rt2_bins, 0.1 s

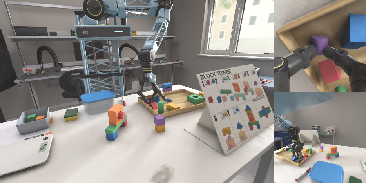R 305 301 36, 9 -1 -100, 21 98 1, 9, tips 0 -17 176, 30 110 169, 0 15 177, -30 112 167. Camera 1123 102 376, -93 15 -32, 17 99 -4

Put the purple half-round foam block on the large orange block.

0 128 128 128 128 128 131 255 128 126 128 128 127 130 128 130 129 128 127 129
